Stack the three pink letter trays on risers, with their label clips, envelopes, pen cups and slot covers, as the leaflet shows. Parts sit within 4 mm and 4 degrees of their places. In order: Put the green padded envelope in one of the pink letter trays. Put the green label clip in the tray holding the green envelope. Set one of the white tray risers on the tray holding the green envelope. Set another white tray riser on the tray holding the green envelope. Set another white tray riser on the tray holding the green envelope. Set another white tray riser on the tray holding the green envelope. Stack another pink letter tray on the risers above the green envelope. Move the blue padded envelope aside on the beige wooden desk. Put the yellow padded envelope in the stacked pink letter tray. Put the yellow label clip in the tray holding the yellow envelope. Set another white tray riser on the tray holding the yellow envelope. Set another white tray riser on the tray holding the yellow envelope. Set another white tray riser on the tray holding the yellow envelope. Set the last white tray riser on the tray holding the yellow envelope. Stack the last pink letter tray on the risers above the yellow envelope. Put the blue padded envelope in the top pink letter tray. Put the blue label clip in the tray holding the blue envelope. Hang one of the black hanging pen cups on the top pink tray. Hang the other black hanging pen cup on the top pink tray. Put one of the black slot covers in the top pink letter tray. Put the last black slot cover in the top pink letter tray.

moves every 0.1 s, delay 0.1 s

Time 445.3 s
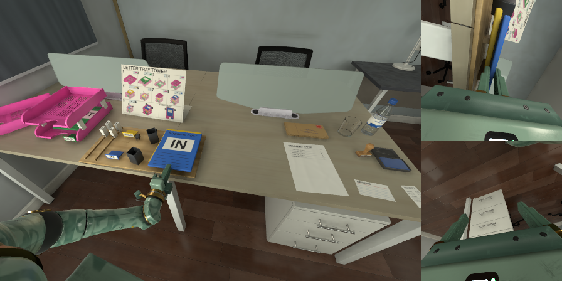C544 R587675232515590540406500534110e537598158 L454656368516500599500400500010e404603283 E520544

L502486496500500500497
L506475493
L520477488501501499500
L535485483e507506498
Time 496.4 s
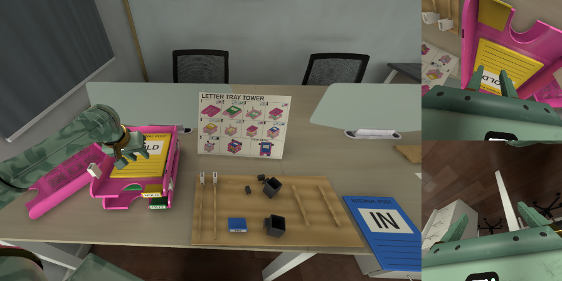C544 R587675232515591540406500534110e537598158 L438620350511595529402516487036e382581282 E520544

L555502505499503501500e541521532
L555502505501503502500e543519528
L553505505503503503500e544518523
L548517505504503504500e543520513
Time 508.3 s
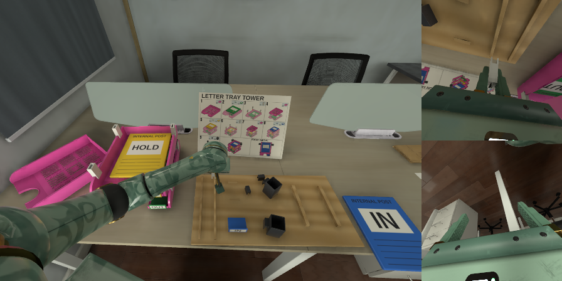C544 R587675232515591540406500534110e537598158 L502646355501591542400501501015e437604300 E520544

L459474494497496498500
L458473492498497498500
L458471490499497499500
L460471489
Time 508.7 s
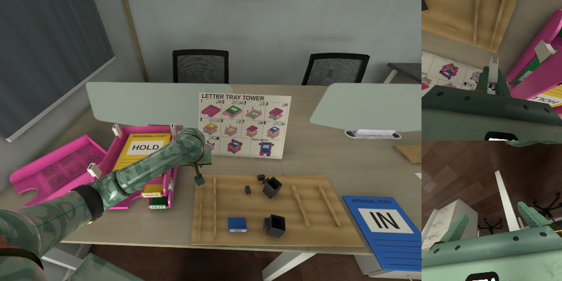C544 R587675232515590540406500534110e537598158 L485633353502592539400504495015e423602299 E520544

L461470487500500501500
L462470485500501502500
L464476483501501503500
L469487483501502503500
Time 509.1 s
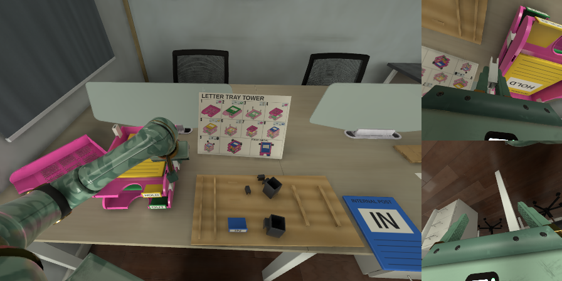C544 R587675232515590540406500534110e537598158 L468620347501591541400503496015e408597296 E520544

L479495487501502503500
L490499494
hold
hold
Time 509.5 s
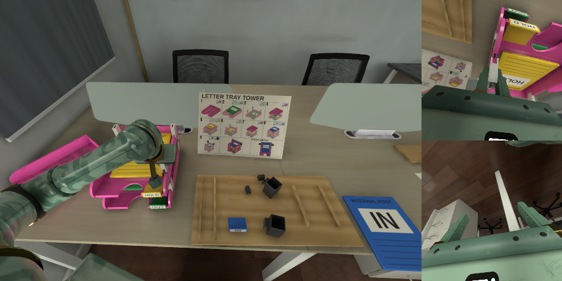C544 R587675232515590540406500534110e537598158 L461618343499591542400500498015e398592293 E520544

hold
hold
hold
Le505509496
hold
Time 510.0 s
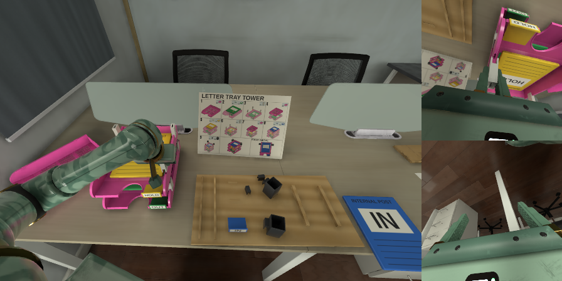C544 R587675232515590540406500534110e537598158 L461618343499591542400500497015e398592293 E520544

hold
hold
hold
L499504502
L498509504501500500500
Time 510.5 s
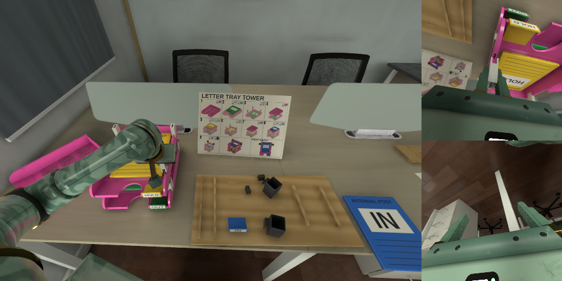C544 R587675232515591540406500534110e537598158 L461618343499591542400500497015e399594292 E520544

L499512503e501508490
L499511501
L500506500
L500502500
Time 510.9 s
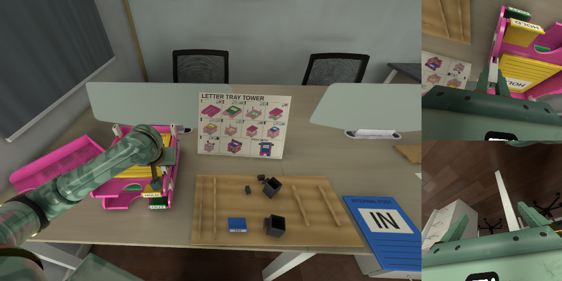C544 R587675232515590540406500534110e537598158 L460623344499591542400500497015e400596289 E520544

hold
hold
hold
L500505500
L500511500
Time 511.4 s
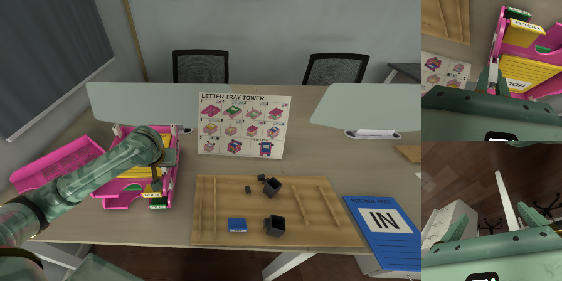C544 R587675232515590540406500534110e537598158 L460624344499590543400500497015e399597288 E520544

L500513500
L500512500
L500507499
hold
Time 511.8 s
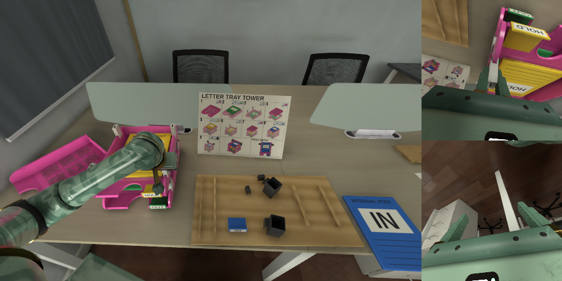C544 R587675232515591540406500534110e537598158 L460628344499591542400500497015e399598286 E520544

L500503500
L500503500500500500500
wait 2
L500503500500500500525
hold
